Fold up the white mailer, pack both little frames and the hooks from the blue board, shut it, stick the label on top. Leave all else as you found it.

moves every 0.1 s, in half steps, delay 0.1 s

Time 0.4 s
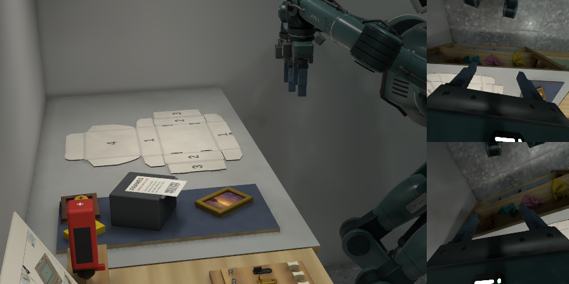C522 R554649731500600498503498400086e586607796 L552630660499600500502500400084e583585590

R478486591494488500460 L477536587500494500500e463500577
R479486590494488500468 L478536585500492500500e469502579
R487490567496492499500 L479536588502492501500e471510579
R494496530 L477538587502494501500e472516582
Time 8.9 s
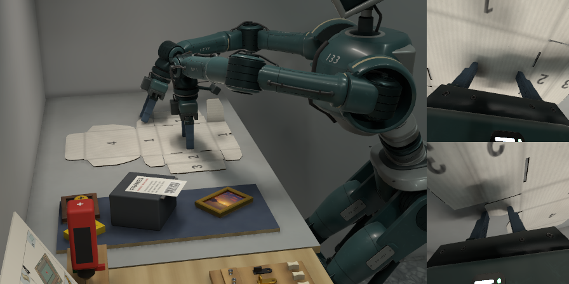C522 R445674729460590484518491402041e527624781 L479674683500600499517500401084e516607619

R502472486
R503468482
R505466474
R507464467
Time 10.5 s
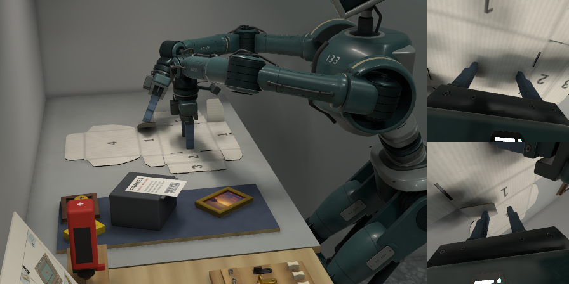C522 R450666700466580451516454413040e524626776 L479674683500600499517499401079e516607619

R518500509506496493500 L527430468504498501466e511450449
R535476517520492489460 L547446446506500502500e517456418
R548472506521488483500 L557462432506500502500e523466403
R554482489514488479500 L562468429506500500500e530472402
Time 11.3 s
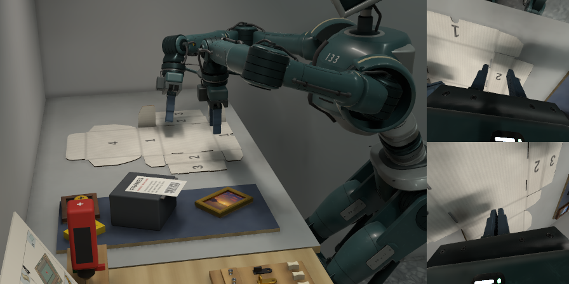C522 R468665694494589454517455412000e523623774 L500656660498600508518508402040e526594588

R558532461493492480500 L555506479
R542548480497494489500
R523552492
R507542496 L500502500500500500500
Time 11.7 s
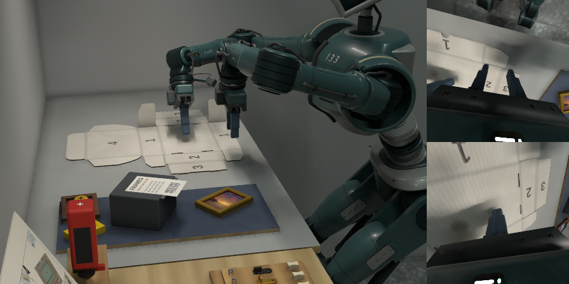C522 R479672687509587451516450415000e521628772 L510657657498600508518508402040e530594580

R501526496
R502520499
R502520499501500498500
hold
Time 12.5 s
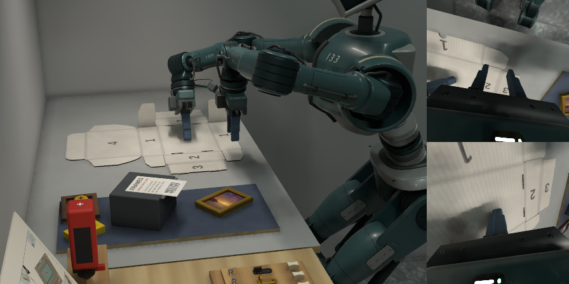C522 R480675686508586450516450415000e522630772 L510661656498600508517509402040e530595580

L503566490
L502550494
L500532500
L498516506
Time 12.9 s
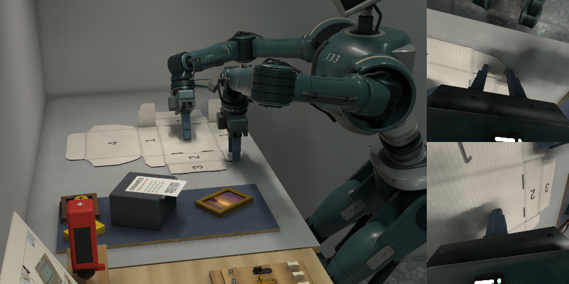C522 R480675686508586450516450415000e522630772 L511673654498599510517510402040e529601578

L496506509
L495504513
L496502515
L497494512
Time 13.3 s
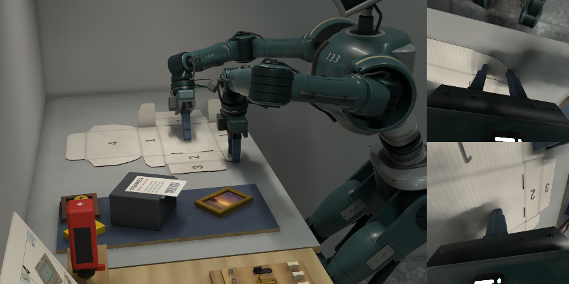C522 R480675686508586450516450415000e522630772 L510674656498600509517509402042e527601580

L498482508
L497470512
L496464515
L494462523
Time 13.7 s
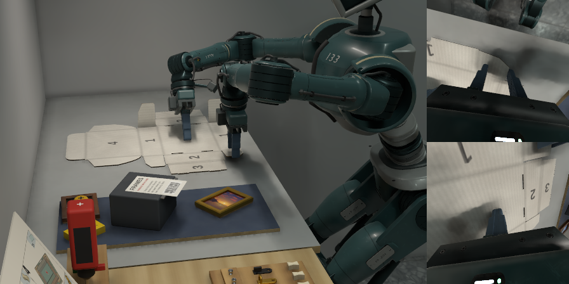C522 R480675687508586450516450415000e522630772 L510670657499600509517509402043e527600580

L492462531
L490464539e493478527
L491470543e492480531
L493474544508500502500e493488525
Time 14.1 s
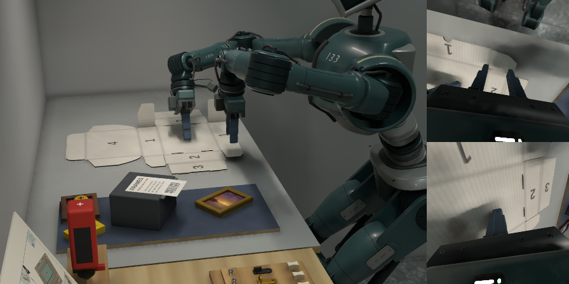C522 R479675687508586450516450415000e522630772 L509662663498600510517510402040e526596585

L489480549514500504500
L488492555520500503500
L489504557526500503500
L488518553530500506500
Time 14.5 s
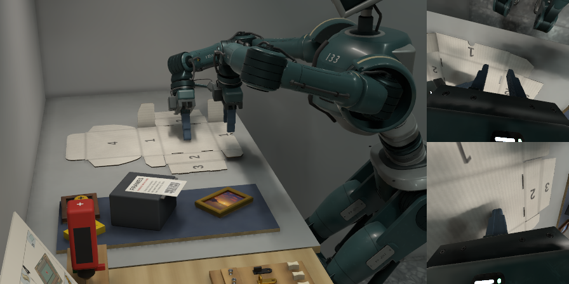C522 R479675687508586450516450415000e522630772 L507659674496598521516521404040e524596590

L489528549531500506500
L492530537530500504500
L495530526528500503500e500536477
L496530514522500504500e502526484
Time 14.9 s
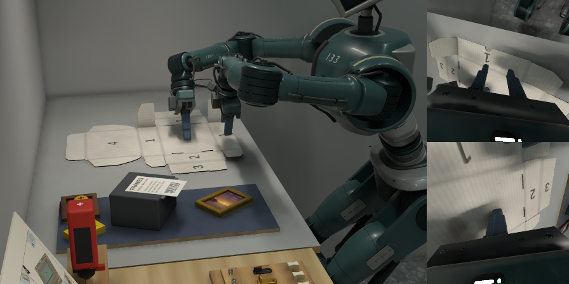C522 R479675687508586450516450415000e522630772 L506665684493591542515542411040e523604588

L498528506514500504500e502524486
L499518502e500518492
L498504499498500499500e499498504
L499482496485500496500
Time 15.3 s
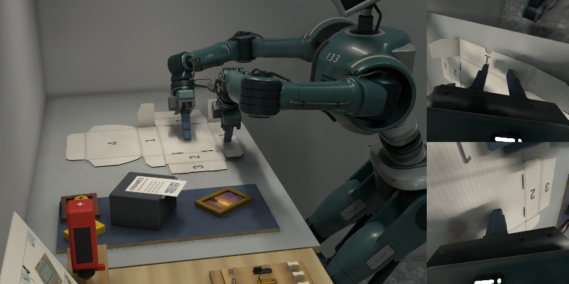C522 R479675687508586450516450415000e522630772 L506669685491587549514550415040e523609585

L499464487470500494500
L504460476464500495500
L510468463465500493489
L515484442467500493500
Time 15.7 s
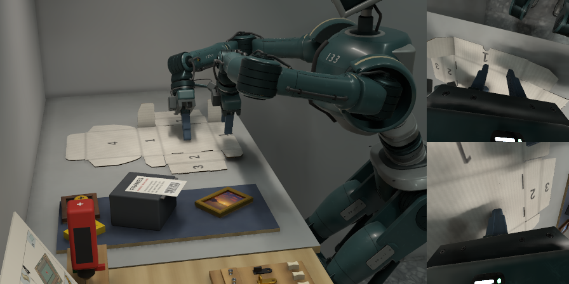C522 R479675687508586450516450415000e522630772 L506662682495595530516530406040e522601591

L519500428467500493472
L522512442466500495500
L519516468469500494500e497476534
L511512488480502497500e496484530
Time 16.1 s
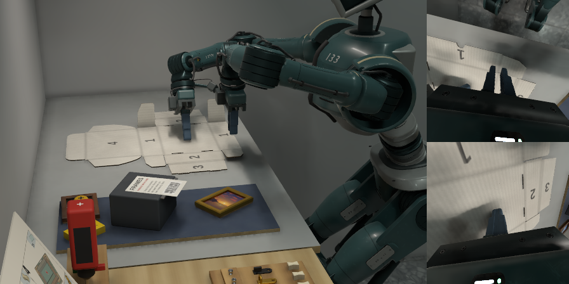C522 R479675687508586450516450415000e522630772 L511662669499600506517506402010e524595592

L503504497492500498500
hold
L498500499500500500489
L498502499
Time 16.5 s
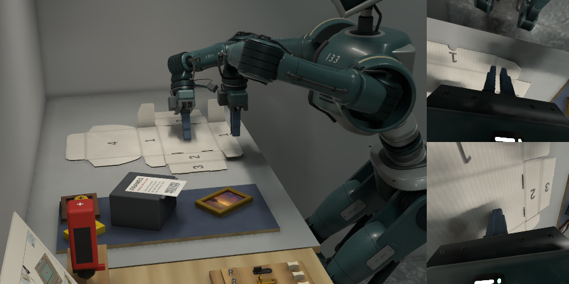C522 R479675687508586450516450415000e522630772 L512663668500600500517500401010e523593596

hold
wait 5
L498502499
hold
hold
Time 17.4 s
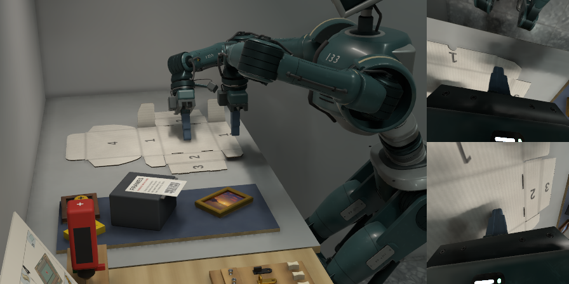C522 R479675687508586450516450415000e522630772 L512663668500600500517500401000e523593596

hold
L497506472504500499540
L496510445508500500500
L496522437512498501500
L493530447515498504500
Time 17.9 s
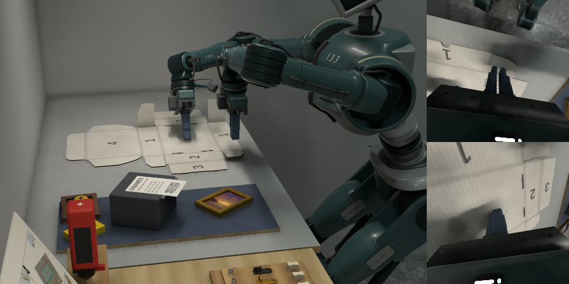C522 R479675687508586450516450415000e522630772 L511664662500600503517503401011e525595589

L494522467
L499508489504500501500
L500502500
hold
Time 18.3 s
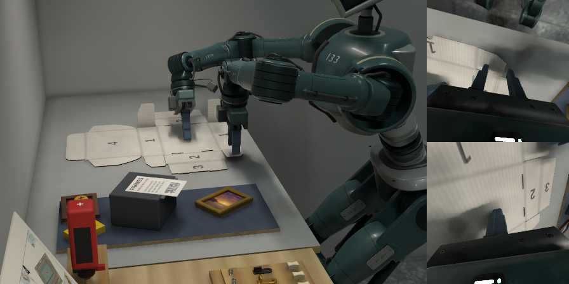C522 R479675687508586450516450415000e522630772 L511668655498599510517511402040e529599578

hold
hold
L498516499
L498532499
L499536502e492510506
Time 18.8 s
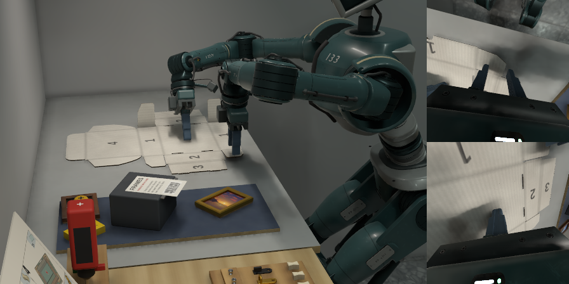C522 R479675687508586450516450415000e522630772 L511669655498599510517511402040e529599578

L499528504
L498516506
L497510510501500498500
L496508514
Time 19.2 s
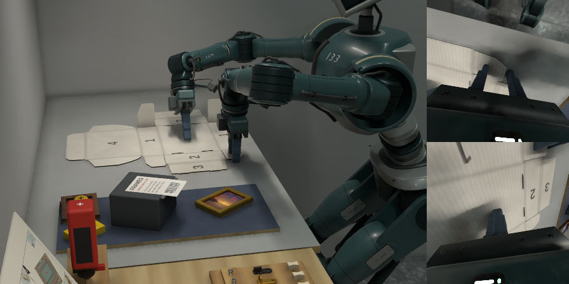C522 R479675687508587450516450415000e522630772 L511674655497600510517510402041e528601579

L496506515
L496496515
L497486512
L496472514
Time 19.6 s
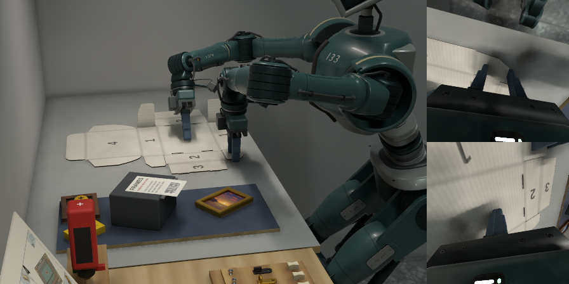C522 R479675687508587451516450415000e522630772 L510674657498600508518509402042e527601581

L494464517
L493462525
L491462533
L490468539
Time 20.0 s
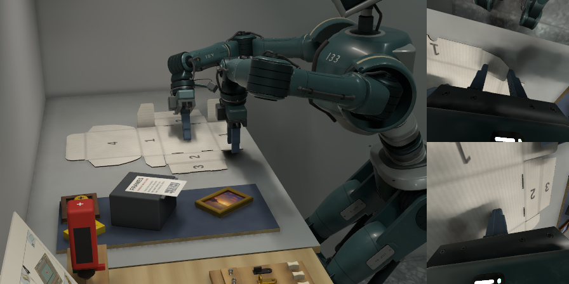C522 R479675687508587451516450415000e522630772 L510667659499600509518509402043e527598583

L489474541
L490476545508500502500e493486527
L489480549514500504500
L488490555520500503500
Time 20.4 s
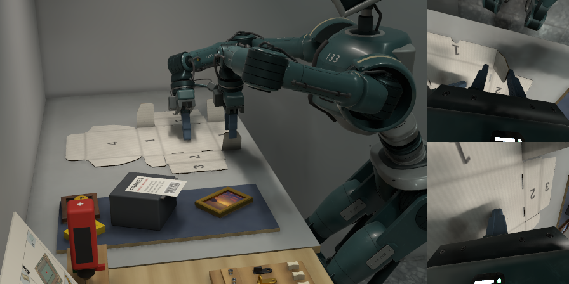C522 R479675687508586450516450415000e522630772 L508661668498599511518512402040e525595589

L489502559526500503500
L489518557530500506500
L489528549531500506500
L490532537531500506500
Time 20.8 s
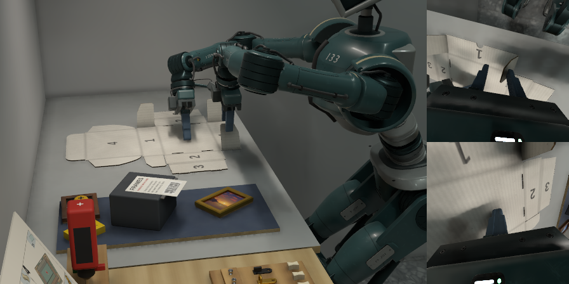C522 R479675687508587450516450415000e522630772 L506661680495596528517529406040e523599591

L493532525530500506500
L498530514520500503500e501530482
L498528506512500501500e502520486
L499518502506500500500e502510494
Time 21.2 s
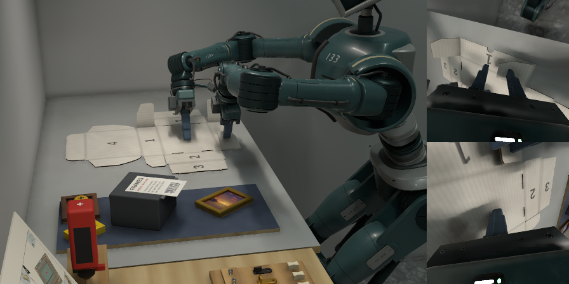C522 R479675687508587451516450415000e522630772 L505667686491588547515548413040e522607587

L498506499500500500500
L500486494485500496500
L501468488470500494500
L504460478465500493500
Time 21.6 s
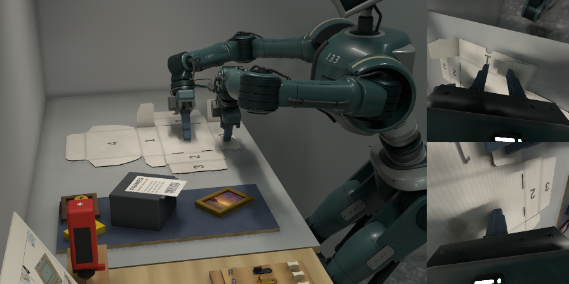C522 R479675687508587451516450415000e522630772 L505668686492589545515546413040e522606588

L510466463465500493490
L515484442465500493500
L519500428466500495475
L520512441466500495500e506474510
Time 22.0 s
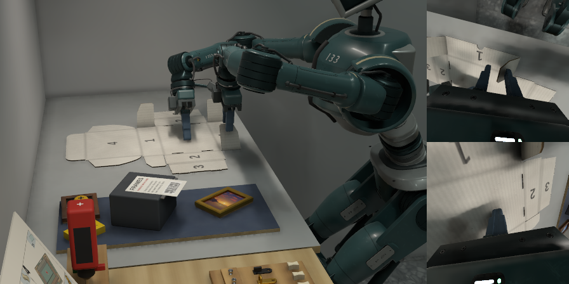C522 R479675687508586450516450415000e522630772 L507661678496598521517521404030e523597593

L521516468469500494500e496480530
L511510488481500495500e495488528
L503504497
hold
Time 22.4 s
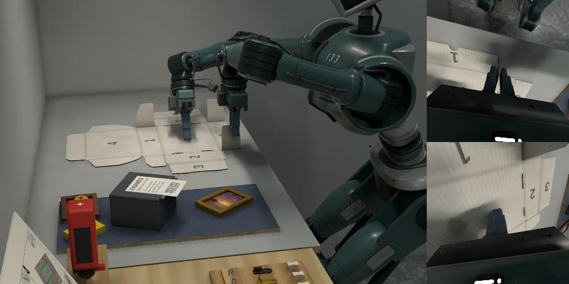C522 R479675687508586450516450415000e522630772 L511663670500600500518500402010e523593597

L500502500500502500490
hold
L498502499500500500500
hold
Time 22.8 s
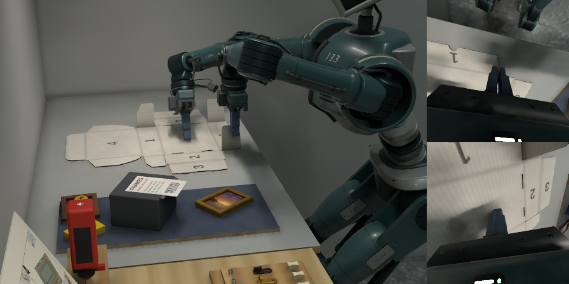C522 R480675686508586450516450415000e522630772 L511663670500600500517500401003e523593597

hold
hold
L486494496498500499504
L472488495
L462486494
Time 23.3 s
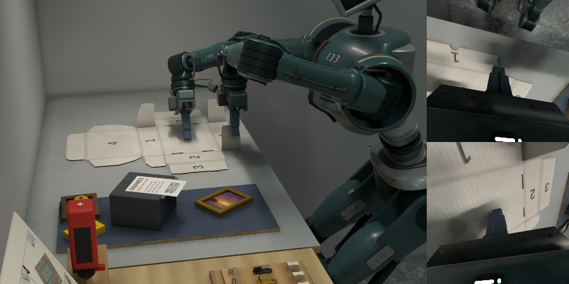C522 R480675686508586450516449415000e522630772 L511663669500600500517500402003e523593597

L460488494
L456492495
R504520501 L454494494
L454502494
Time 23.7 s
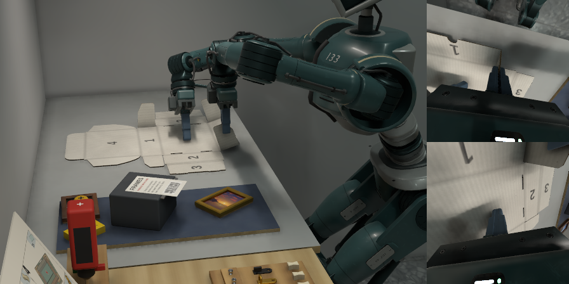C522 R479675686507586450516449415000e522630772 L504661668502600499516499401003e523594597

L454506494
L456512495
L456518495
L458524495e497508505
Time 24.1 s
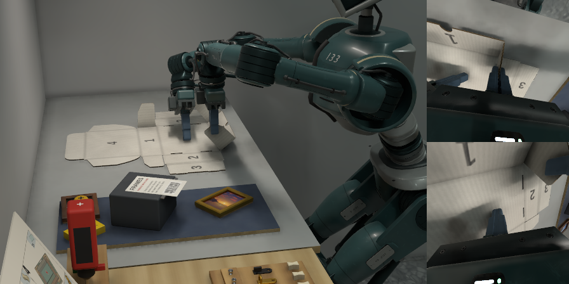C522 R479675686507586450516449415000e522630772 L497661667501600500517499401003e522596597

L462528494
L468530496
L470534496
L474540497
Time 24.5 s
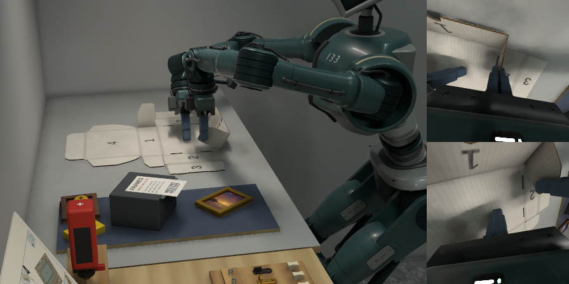C522 R479675686507586450516449415000e522630772 L490665665501600500517500401003e521598599

L480540499
L488530499
L494516500499500502515
L496510501
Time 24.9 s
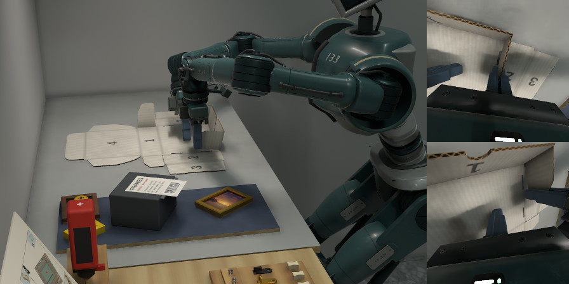C522 R479675686508586450516449415000e522630772 L486671665500600500517500401003e519602599

L488504499501498502535
L465480483501498504500
L443462464502500509500
L435466456501500521500
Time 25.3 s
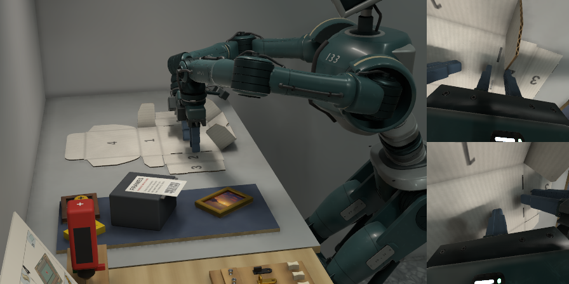C522 R479675686508586450516449415000e522630772 L483670663499600500518500402032e519602599

L436480454500498531500e517480465
L439488457501498535500e518482463
L441488458503498536500e518488461
L443490458503498536500e515494465
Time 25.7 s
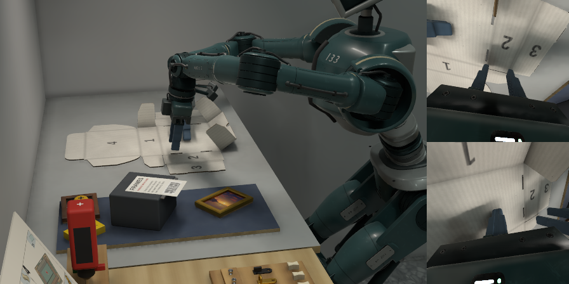C522 R479675686508586450516449415000e522630772 L470665654479598501518505402040e522599592

L449492464502498532500e514496471
L465494476501498521500
L482498489499500510500
L493500496
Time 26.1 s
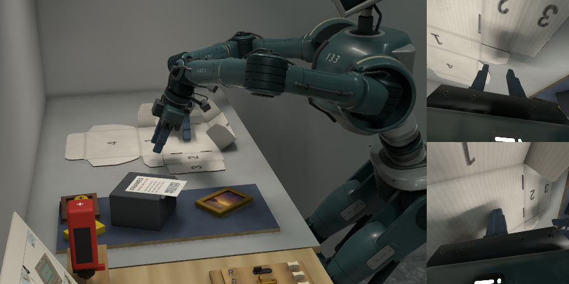C522 R479675686508586450516449415000e522630772 L459662646458591502517510402040e525598586

L498502499500500500500
hold
hold
hold
L495536497500502500500
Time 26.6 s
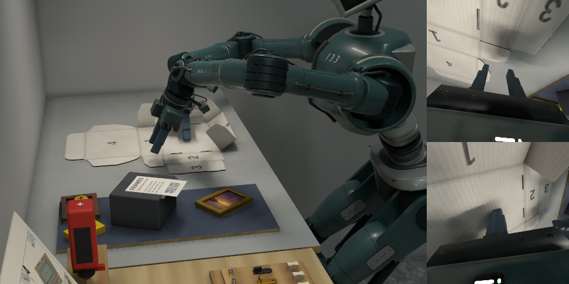C522 R479675686508586450516449415000e522630772 L459662646457590502517510402040e526598585

L489566493
L491562496500502500500
L497536503
L498516508
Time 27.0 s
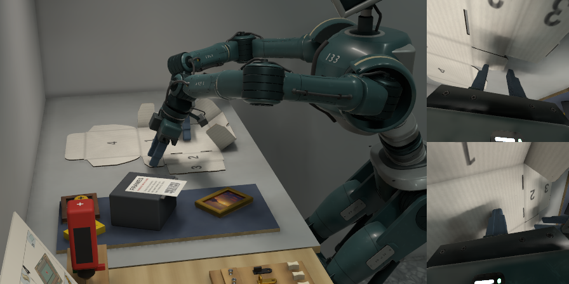C522 R479675686508586450516449415000e522630772 L457672645457590503516510402040e524603585

L497512510
L496510514
L497508518
L497500518e498494508
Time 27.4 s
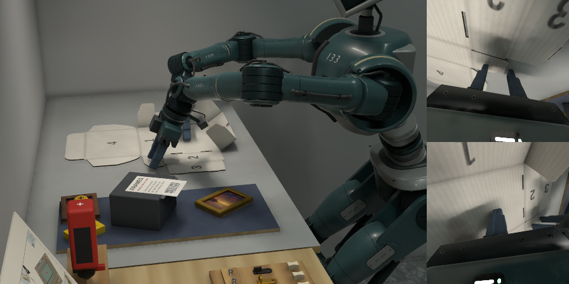C522 R479675686507586450516450415000e522630772 L457673646456590501516509402042e523604587

L497488512
L497474512
L495464517
L495460526
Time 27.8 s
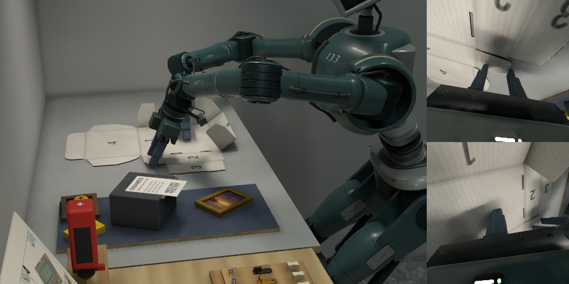C522 R479675686508586450516450415000e522630772 L457671647457590501516509402042e523602588

L496460532
L494466538
L494472546504502499500
L492480554510502501500
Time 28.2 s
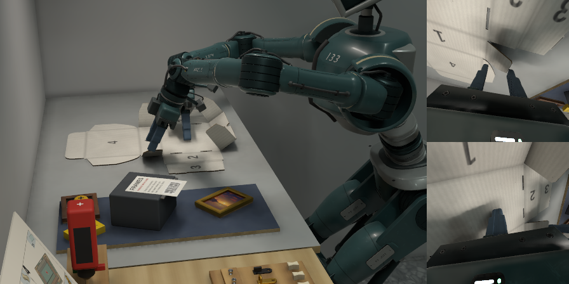C522 R479675687508587450515450415000e522630772 L456662651456590501516509402042e523599591

L490490561516502502500e491502527
L491506568522502502500e490510522
L490524570529502501500e488526513
L490548561533500500500e487544501
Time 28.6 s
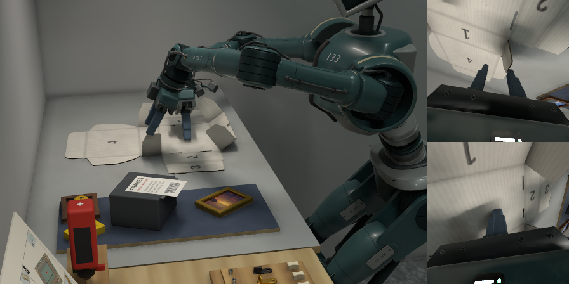C522 R479675687507587450516450415000e522630772 L455655662454588508516517403040e522597597

L491566549535500501500e490548491
L492570531531500500500e491552485
L493530527530502504500e500538477
L498528516522500504500
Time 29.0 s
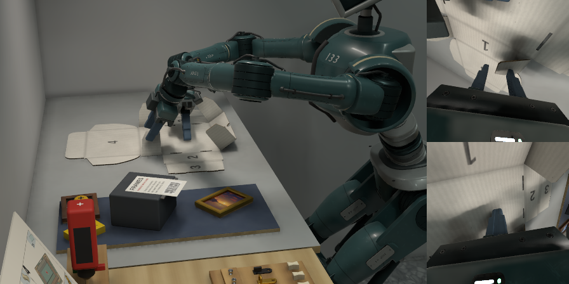C522 R479675687508586450515450415000e522630772 L453664673452583528515540409040e519605596

L498530508514500502500
hold
L498504499500500500500
L499486496486500498500
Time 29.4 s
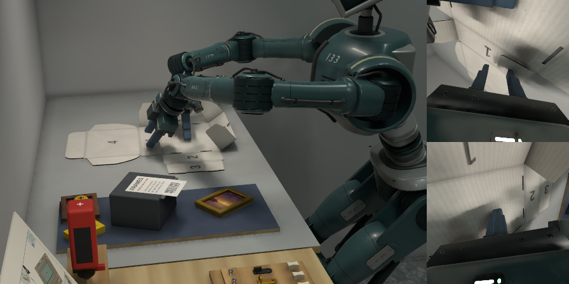C522 R479675687508586450515450415000e522630772 L453668676451579538514550414040e519610593

L499468487470500494500
L500460477465500493500
L501468465465500493490
L503484441464500495500
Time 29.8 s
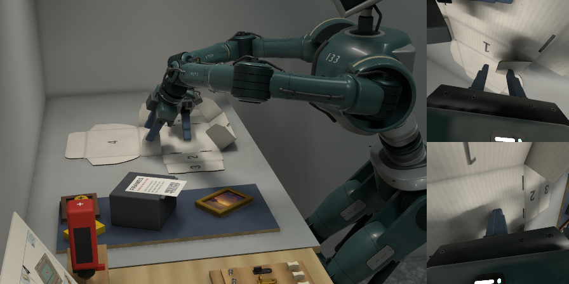C522 R479675687508586450515450415000e522630772 L453662673453585524515534407040e519604598

L503502426466500495475e507474498
L499516440469500494500e501482511
L494520467470500494500
L493516486480500497500
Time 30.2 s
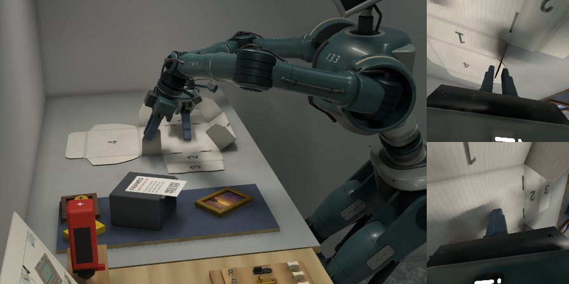C522 R479675687508587450515450415000e522630772 L453661660457590501516509402013e520599600

hold
hold
L498500501500500500490
hold
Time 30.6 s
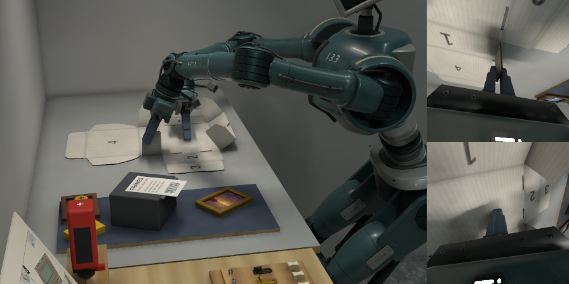C522 R479675687508586450515450415000e522630772 L453663658458590493516500401010e519599603

hold
L499502496
hold
hold
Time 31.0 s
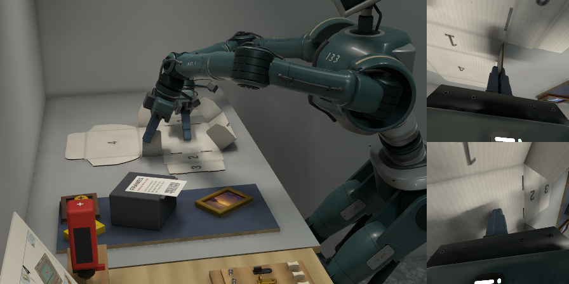C522 R479675686508586450516449415000e522630772 L453663659458590494515501401003e519599603

hold
L511496497499500496504
L523490498498500493500
L534486503498500491500
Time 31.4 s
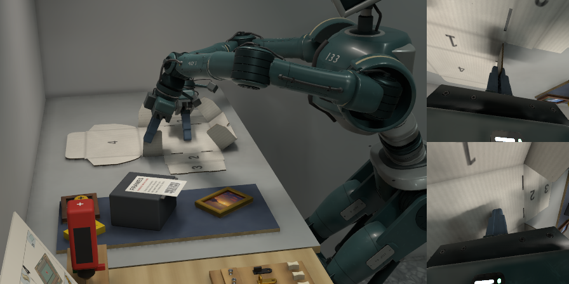C522 R480675686509586450516449415000e522630772 L454663659459591495516501401003e520599603

L536488505501500490500
L540492506501502488500
L542498507501502488500
L543504509501502488500
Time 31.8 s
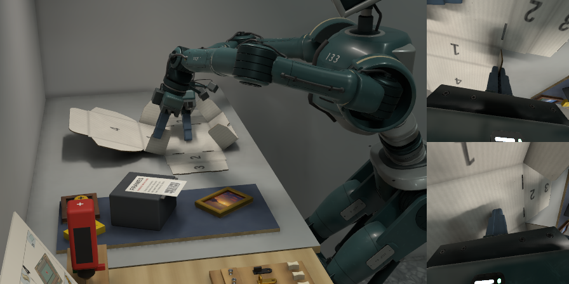C522 R480675686509586450516449415000e522630772 L461660659463593494517501401003e521597601

L543510509501502488500
L543518509499502487500e503496497
L542522507499502487500
L538528506499502487500
